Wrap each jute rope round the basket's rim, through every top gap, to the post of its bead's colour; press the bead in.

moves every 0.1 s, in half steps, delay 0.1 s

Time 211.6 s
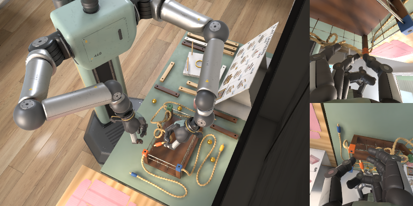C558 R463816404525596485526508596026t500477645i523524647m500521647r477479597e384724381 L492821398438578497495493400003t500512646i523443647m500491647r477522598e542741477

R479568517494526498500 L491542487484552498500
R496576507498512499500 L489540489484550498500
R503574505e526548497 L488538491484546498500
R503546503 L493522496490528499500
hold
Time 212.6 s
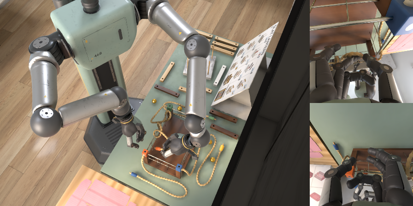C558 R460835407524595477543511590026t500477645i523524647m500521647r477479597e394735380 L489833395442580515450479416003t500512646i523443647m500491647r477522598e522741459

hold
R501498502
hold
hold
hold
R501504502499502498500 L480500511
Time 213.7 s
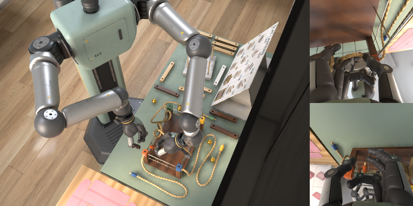C558 R462838407526593474547512587026t500477645i523524647m500521647r477479597e397737380 L481835398440578516450479416003t500512646i523443647m500491647r477522598e524743460

R523510492 L479510517
R521514491 L489504509
hold
R502502501
R499498502
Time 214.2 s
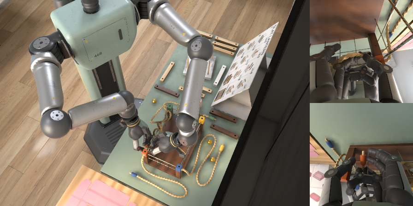C558 R467841405526592472548512587026t500477645i523524647m500521647r477479597e400740381 L476838401438577517451479415003t500512646i523443647m500491647r477522598e526746461

hold
L499498504
hold
hold
R499498504
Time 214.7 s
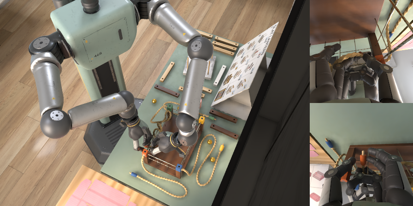C558 R467841405527592472548512587026t500477645i523524647m500521647r477479597e400740381 L476838401438577517451479415003t500512646i523443647m500491647r477522598e526746461

hold
hold
hold
R502502507498498499500
R504504509
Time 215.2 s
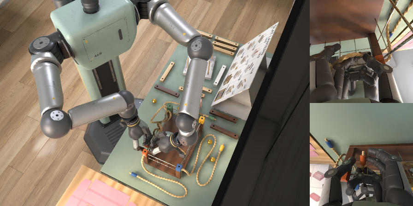C558 R467841405527592472548512587026t500477645i523524647m500521647r477479597e400740381 L476838401438577517451479415003t500512646i523443647m500491647r477522598e526746461

R502504509499498498500
hold
hold
hold
Rt500507500m500495501
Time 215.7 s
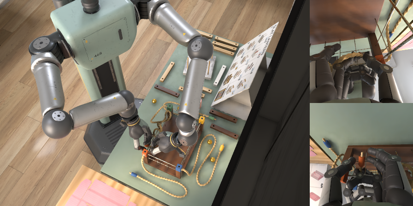C558 R468842406528592472547513588026t500477645i523524647m500521647r477479597e401741381 L476838401438577517451479415003t500512646i523443647m500491647r477522598e526746461

Rm500493500
Rm500493499
Rt500503500m500491498
Rm500491498
Rt500502500m500491498
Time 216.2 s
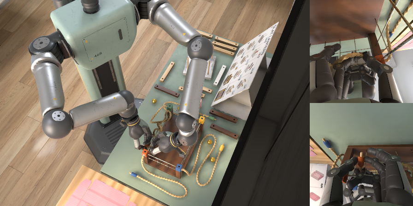C558 R468842406528592472547513588013t500483645i523524647m500514647r477479597e401741381 L476838401438577517451479415003t500512646i523443647m500491647r477522598e526746461

Rt500503499m500491497
Rt500505498m500491496
Rt500507498
Rt500508497m500492497
Rt500510496
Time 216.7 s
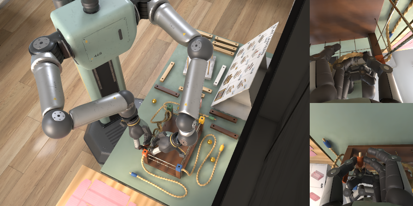C558 R468842406528592472547513588011t500482646i523524647m500511646r477479597e401741381 L476838401438577517451479415003t500512646i523443647m500491647r477522598e526746461

hold
Lt500504499m500493500
hold
hold
hold
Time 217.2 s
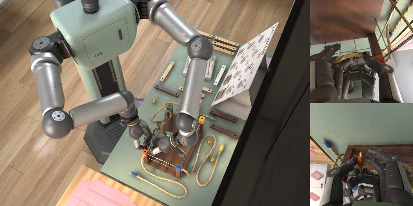C558 R468842406528592472547513588011t500484645i523524647m500512647r477479597e401741381 L476838401438577517451479415009t500514645i523443647m500487646r477522598e526746461

hold
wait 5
L500488500
L501478498
L501472498
L502476499
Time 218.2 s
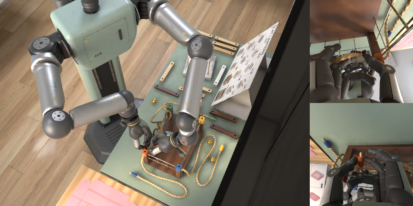C558 R468842406528592472547513588011t500484645i523524647m500513647r477479597e401741381 L476835401438577517451479415014t500516645i523443647m500484647r477522598e526743461

R499498502 L502484499
hold
hold
L499486502
L502474501
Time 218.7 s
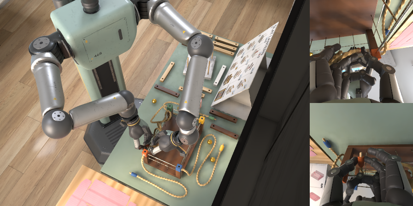C558 R468842406528592472547513588011t500484645i523524647m500513647r477479597e401741381 L477832400438577517451479415014t500516645i523443647m500484647r477522598e526742461

L504468501
L503472503
L502480501
hold
hold
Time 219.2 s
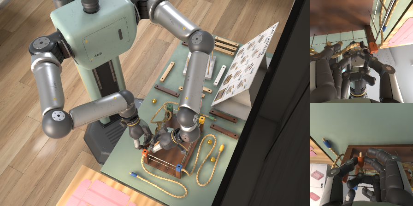C558 R468842406528592472547513588011t500484645i523524647m500513647r477479597e401741381 L478826399438577517451479415014t500516645i523443647m500484647r477522598e526738462

hold
R483492510 L516486509501498496500
R467484516501498502500 L532472513505496489500
R459480514505492512500 L539464515506494487500
R457478505511486522500 L537464516506496487500
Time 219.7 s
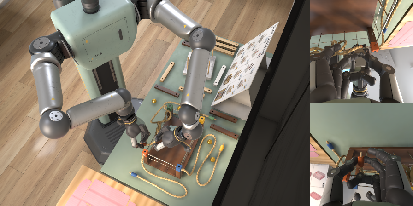C558 R463840408527593473545513588011t500484645i523524647m500513647r477479597e399740381 L482822401442579518452484414014t500516645i523443647m500484647r477522598e527735463

R456478500517480530500 L538466514506496487500
R455476496520476532500e471468498 L538466513506496485500
R455478496520476534500 L538468513506496485500
R457476497520478534500e500462506 L538466514504496487500
R457478499520478534500e511456511 L537466516506494487500
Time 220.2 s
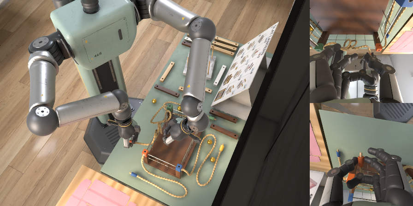C558 R451834407503600492523507597011t500484645i523524647m500513647r477479597e392732380 L493814404452585519454494411014t500516645i523443647m500484647r477522598e527725465

R459478497518478532500e519454515 L536468514506494487500
R473486499511486520500e514472510 L523480508
L507492504501500496500
hold
hold
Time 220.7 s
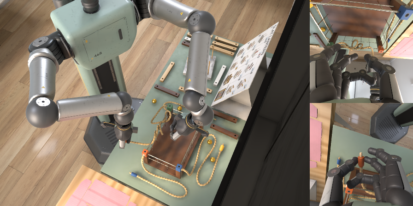C558 R444831407486599502510500599011t500484645i523524647m500513647r477479597e394723383 L500809406458588520457500410014t500516645i523443647m500484647r477522598e525719467

hold
L499498504
hold
L499498504
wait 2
R487498503
R474496503
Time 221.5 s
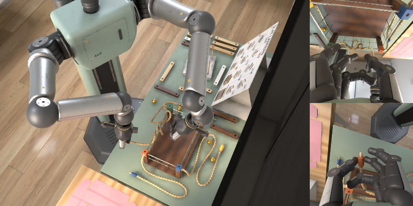C558 R443831407486599502510500599011t500484645i523524647m500513647r477479597e394723383 L500808406458588520456500410014t500516645i523443647m500484647r477522598e525718467

R470494504
R472496505 L497498503
R482498503
hold
R499498502
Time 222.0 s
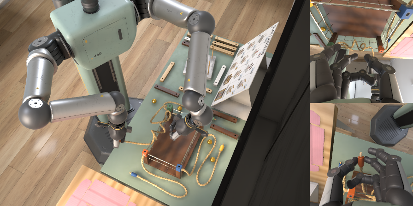C558 R437830407486599502510500599011t500484645i523524647m500513647r477479597e388723381 L500808406458588520456500410014t500516645i523443647m500484647r477522598e525718467

hold
hold
hold
R484498504
R470496504
R464494504
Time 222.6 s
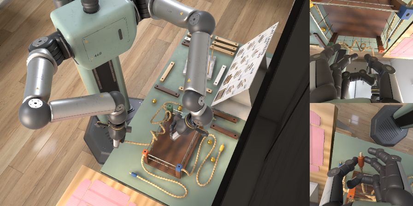C558 R436830408486599502510500599011t500484645i523524647m500513647r477479597e388723381 L500808406458588520456500410014t500516645i523443647m500484647r477522598e525718467

R465494505
R478496504
hold
hold
hold
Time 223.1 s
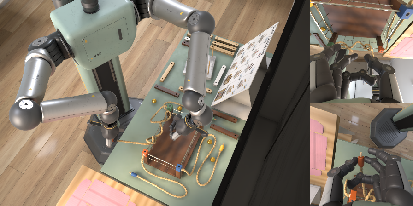C558 R430830408486599502510500599011t500484645i523524647m500513647r477479597e381723381 L500808406458588520456500410014t500516645i523443647m500484647r477522598e525718467

hold
Li500512500
Li500521501
Li500521500
Li500518500
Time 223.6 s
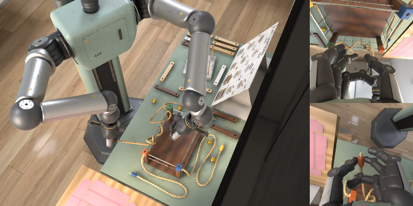C558 R430830408486599502510500599011t500484645i523524647m500513647r477479597e381723381 L500808406458588520456500410014t500516645i523456647m500484647r477522598e525718467

Li500516500
Li500515500
Li500512500
hold
hold
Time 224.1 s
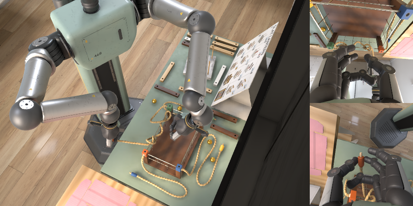C558 R430830408486599502510500599011t500484645i523524647m500513647r477479597e382723381 L500808406458588520456500410014t500516645i523479647m500484647r477522598e525718467

hold
R532480490502484478500 L465492492502472517500
R564462478504468455500 L430484483502444532500
R576456473507462446500e404506501 L420478480502434538500
R576456473507462444500e406520503 L420476480501432540500
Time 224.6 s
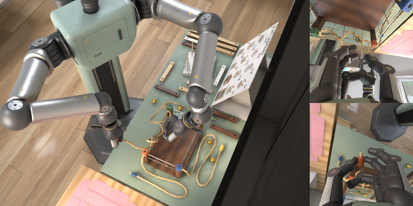C558 R441824404511599505491496600011t500484645i523524647m500513647r477479597e368723381 L487806402438579505488496401014t500516645i523480647m500484647r477522598e539731475

R576456471507464444500e414528505 L420478480501432540500e567606574
R570460472506466448500e434538505 L425478479503438536500
R543474481503478468500e462526502 L452482487501460525500
R512492495501492488500 L483490495499484510500
hold
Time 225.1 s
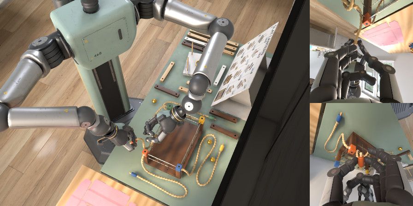C558 R456816398542589515467500594011t500484645i523524647m500513647r477479597e354728382 L472801397425562476530500405014t500516645i523480647m500484647r477522598e549749488

hold
R499498502
R499498502
L489506509
L473520522501498496500
L465528523502498494500
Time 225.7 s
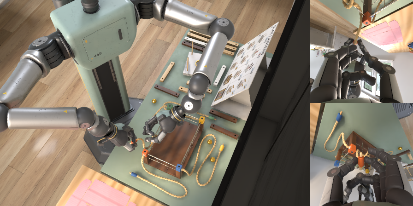C558 R456816398543589515467500594011t500484645i523524647m500513647r477479597e353729382 L472802398425562476531500405014t500516645i523480647m500484647r477522598e549750489

L467530516501498496500
L472532505501498498500
L474532497
L482524497
hold
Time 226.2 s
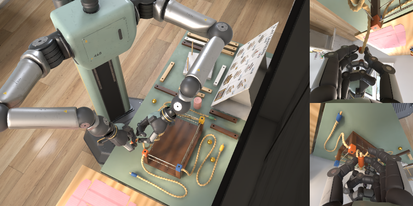C558 R456816398543589515467500594011t500484645i523524647m500513647r477479597e353729382 L463811400427564475533500405014t500516645i523480647m500484647r477522598e548756487

hold
L499498502
hold
Lt500494500m500512498
hold
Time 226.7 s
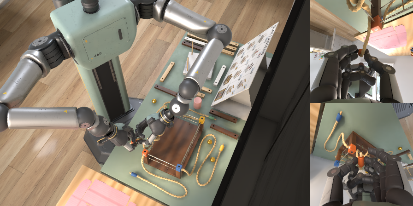C558 R456816398543589515467500594011t500484645i523524647m500513647r477479597e353729382 L462812400428564475533500406014t500516645i523480647m500484647r477522598e548756486

Lm500510498
Lm500507498
Lm500510496
Lm500514494
Lm500517491
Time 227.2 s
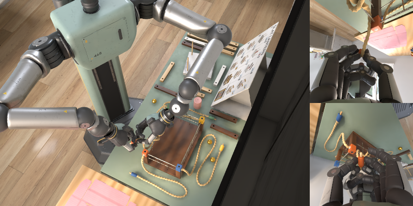C558 R456816398543589515467500594011t500484645i523524647m500513647r477479597e353729382 L462812400428564475533500405003t500512645i523480647m500492646r477522598e548756486

Rt500500501 Lm500518490
Rt500499501 Lm500518490
Lm500518490
Rt500503499 Lm500517490
Rt500507498
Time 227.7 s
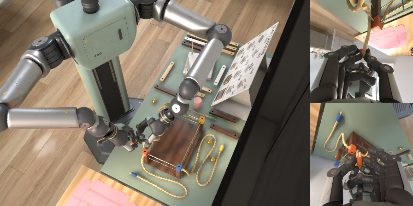C558 R456816398543589515467500594012t500480646i523524647m500510646r477479597e353729382 L462812400428564475533500406001t500515646i523480647m500496644r477522598e548756486

Rt500510496 Lm500515491
Lt500502499m500493500
Lm500489501
Rt500503499 Lm500489501
Rt500504499 Lm500488503
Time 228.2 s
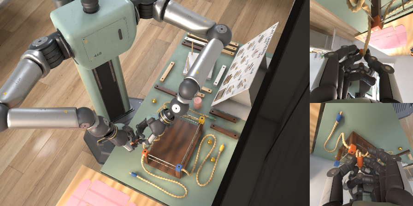C558 R456816398543589515467500594011t500482645i523524647m500511646r477479597e353729382 L462812400428564475533500406005t500516646i523480647m500492644r477522598e548756486

Rt500505499 Lm500494502
Rt500507498 Lm500498502
Rt500509497
Rt500511497 Lm500501500
hold
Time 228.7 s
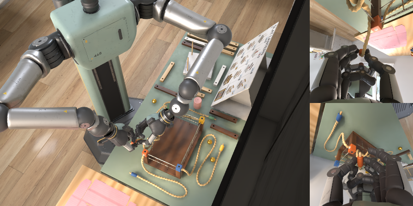C558 R456816398543589515467500594011t500482645i523524647m500511646r477479597e353729382 L462812400428564475533500406016t500517645i523480647m500483647r477522598e548756486

hold
hold
hold
hold
hold
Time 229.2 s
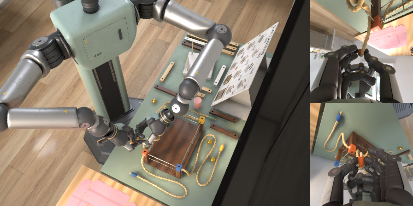C558 R456816398543589515467500594010t500485645i523524647m500513647r477479597e353729382 L462812400428564475533500406015t500517645i523480647m500484647r477522598e548756486

hold
hold
L501500502499504504500
L503502505496506507500
L501502504496504505500
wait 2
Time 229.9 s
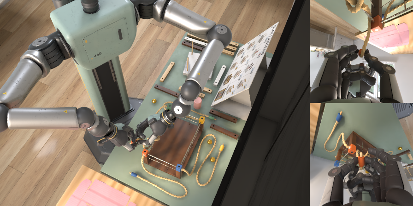C558 R456816398543589515467500594010t500485645i523524647m500513647r477479597e353729382 L463813400425561476530500405015t500517645i523480647m500484647r477522598e548757487

hold
Lt500493500m500512498
L501498502
hold
Lm500506498
Lm500510496
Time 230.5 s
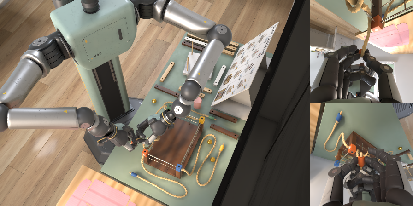C558 R456816398543589515467500594011t500485645i523524647m500513647r477479597e353729382 L463813400425561476530500405003t500512646i523480647m500491646r477522598e548757487

Lm500514494
Lm500517491
Lm500518490
Lm500518490
Lm500518490
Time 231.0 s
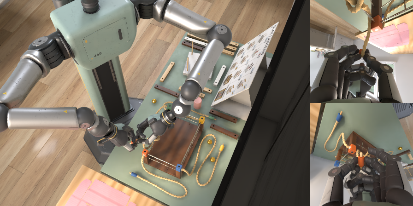C558 R456816398543589515467500594011t500485645i523524647m500513647r477479597e353729382 L463813400425561476530500405002t500513646i523480647m500493645r477522598e548757487

Lm500518490
Lm500518490
Lt500499499m500514493
Rt500499499 Lt500503499m500495498
Rt500498498 Lm500491499
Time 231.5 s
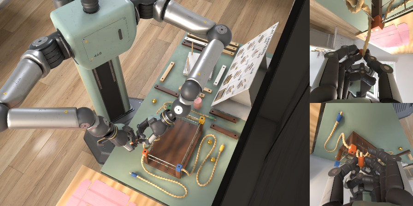C558 R456816398543589515467500594011t500484646i523524647m500513647r477479597e353729382 L463813400425561476530500405003t500515646i523480647m500494645r477522598e548757487

Lm500491499
Rt500501497 Lm500490503
Rt500505497 Lm500495503
Rt500509498
Lm500500501
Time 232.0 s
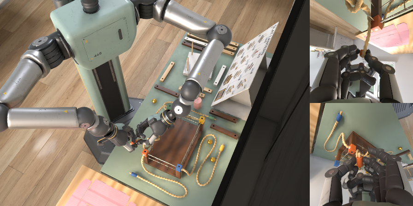C558 R456816398543589515467500594011t500481644i523524647m500509646r477479597e353729382 L463813400425561476530500405016t500516645i523480647m500483646r477522598e548757487

hold
hold
Rt500502501
Rt500503501
Rt500505501
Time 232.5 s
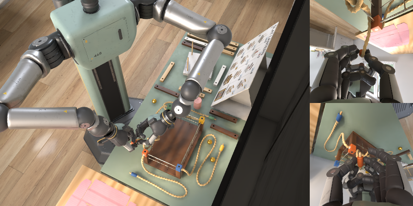C558 R456816398543589515467500594011t500481645i523524647m500511646r477479597e353729382 L463813400425561476530500405015t500516645i523480647m500483647r477522598e548757487

Rt500508499
Rt500510497 L501500502499498504500
Rt500512495 L504502501498496508500
L504502501
L502500501499498504500
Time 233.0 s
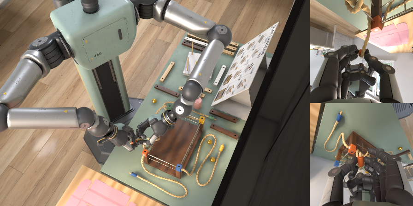C558 R456816398543589515467500594011t500484646i523524647m500512647r477479597e353729382 L463813400423559474532500405015t500516645i523480647m500483647r477522598e548759488

hold
L499498502500500500500
Lt500497500m500502500
L499498504t500493500m500512498
hold
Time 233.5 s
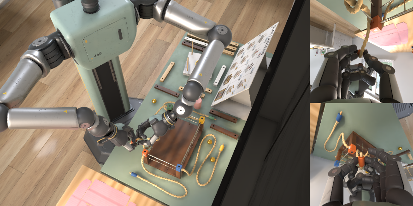C558 R456816398543589515467500594010t500485645i523524647m500513647r477479597e353729382 L463813399423558474532500405013t500515645i523480647m500484647r477522598e548759489

hold
Lm500509497
Lt500498499m500514494
Lm500518492
Rt500498500 Lm500519491
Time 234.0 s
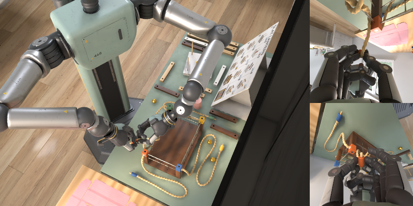C558 R456816398543589515467500594010t500485645i523524647m500513647r477479597e353729382 L463813400423558474532500405003t500512646i523480647m500491646r477522598e549759489

Rt500497500
Rt500497499 Lm500518490
Rt500500498 Lm500518490
Rt500505497 Lm500518490
Rt500509497 Lm500508496
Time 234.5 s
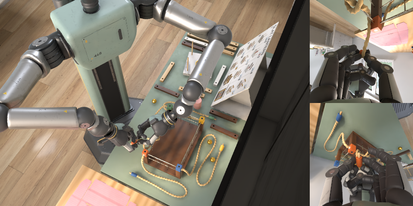C558 R456816398543589515467500594012t500479645i523524647m500509646r477479597e353729382 L463813400423558474532500405002t500514646i523480647m500494646r477522598e549759489

Rt500505499m500499499 Lm500504498
Rt500498500m500505499 Lm500503498
Rt500496501m500505499 Lm500505497
Rt500495501m500505499 Lm500507496
Rt500497500m500506500 Lm500505498
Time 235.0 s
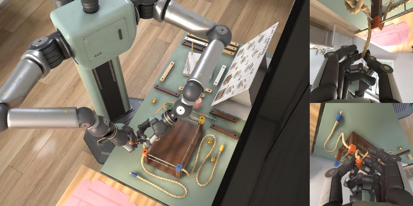C558 R456816398543589515467500594018t500478645i523524647m500514645r477479597e353729382 L463813400423558474532500405003t500513646i523480647m500492646r477522598e549759489

Rt500500499m500507501 Lm500504498
Rt500502500m500505502
Rt500502500
Lm500504499
hold
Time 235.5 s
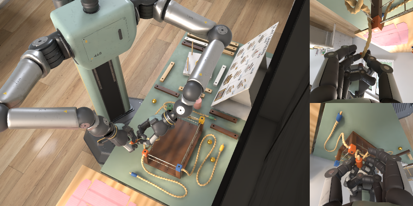C558 R456816398543589515467500594024t500478645i523524647m500520647r477479597e353729382 L463813400423558474532500405003t500513646i523480647m500492646r477522598e549759489

Rm500499500
hold
hold
R488470499 L503498503
R477446494 L505498504499504498500
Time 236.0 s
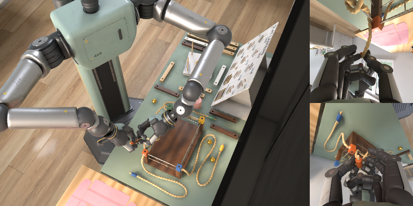C558 R456815398543589515467500594023t500479645i523524647m500520647r477479597e353729382 L463813400423558474532500405003t500513646i523480647m500492646r477522598e549759489

R479460492501500498500 L504494501490522476500
R488490491501500496500 L499492496481540455500
R491508487502500494500 L498490491477550446500
R493510488502500494500 L496494491480552445500
R494510490502500494500 L498490493479554442500
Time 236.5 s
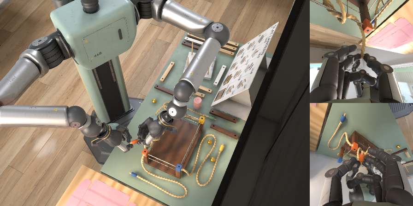C558 R452810395546587516467500594023t500479645i523524647m500519647r477479597e345729384 L464812398442580488493480402003t500513646i523480647m500492646r477522598e540741475

R494508490502500494500 L497492497477554442500
R494508490502500494500 L498496499476552444500
R494508492502500492500 L499500498476552444500
R494508492502500494500 L501504498478552444500
R494508490502500494500 L500506500478552444500e417436469
